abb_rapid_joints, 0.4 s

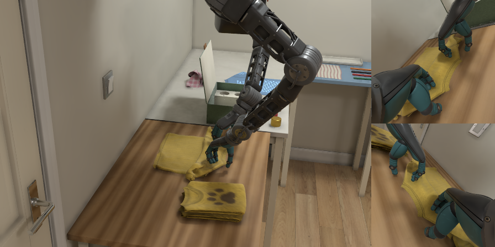R joints -30 33 -66 93 -69 -40 88, 24 -74 26, 1 0 -100, 89 46 1, 46, tips 15 17 124, 21 77 125, 4 77 125, -12 78 121. L joints -57 8 -20 95 3 -3 -23, 27 91 26, -1 -1 -100, -83 56 0, 45, tips 15 -17 124, 21 -77 125, 4 -77 125, -13 -77 121. Torso joints 634. Base. Camera -72 1683 965, 14 -89 -44, -99 -16 2
T_ROB_R: MoveAbsJ [-30.3,32.7,-65.8,92.9,-68.6,-40.3,88.4], vmax, fine, tool0;
T_ROB_R: g_MoveTo 45.7;
T_ROB_R: Set_thumb [14.8,16.5,124.2];
T_ROB_R: Set_index [20.6,77.3,125.3];
T_ROB_R: Set_middle [3.8,77.1,125.0];
T_ROB_R: Set_ring [-12.3,77.5,121.4];
T_ROB_L: MoveAbsJ [-57.3,7.9,-19.9,95.0,2.6,-3.2,-22.8], vmax, fine, tool0;
T_ROB_L: g_MoveTo 45.4;
T_ROB_L: Set_thumb [15.3,-16.7,124.1];
T_ROB_L: Set_index [20.9,-77.0,125.5];
T_ROB_L: Set_middle [3.9,-77.3,125.2];
T_ROB_L: Set_ring [-12.6,-77.4,121.3];
Set_torso [634.2];
Set_base [0.0,0.0,0.0];

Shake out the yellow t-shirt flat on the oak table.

T_ROB_R: MoveAbsJ [-30.0,32.0,-65.8,91.3,-69.5,-39.8,89.6], vmax, fine, tool0;
T_ROB_R: g_MoveTo 46.2;
T_ROB_R: Set_thumb [14.8,16.2,124.5];
T_ROB_R: Set_index [20.8,78.1,124.6];
T_ROB_R: Set_middle [3.8,77.5,125.5];
T_ROB_R: Set_ring [-12.3,76.9,121.1];
T_ROB_L: MoveAbsJ [-56.1,8.2,-20.3,93.4,2.7,-2.6,-22.7], vmax, fine, tool0;
T_ROB_L: g_MoveTo 45.3;
T_ROB_L: Set_thumb [15.2,-16.9,124.1];
T_ROB_L: Set_index [20.6,-77.7,125.4];
T_ROB_L: Set_middle [4.0,-77.6,125.3];
T_ROB_L: Set_ring [-12.8,-76.7,122.0];
